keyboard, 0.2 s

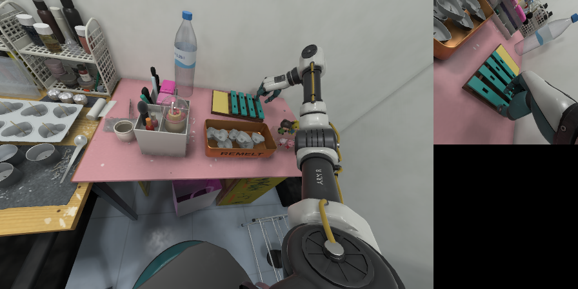R 300 362 583, 0 97 26, -100 0 2, 17, tips 15 24 125, 15 69 126, 7 43 74, -10 41 66, -22 39 59. Base. Head -38 36. Camera 430, 17 78 61, 98 -21 0

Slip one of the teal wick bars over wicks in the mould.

> d1 f9 w1
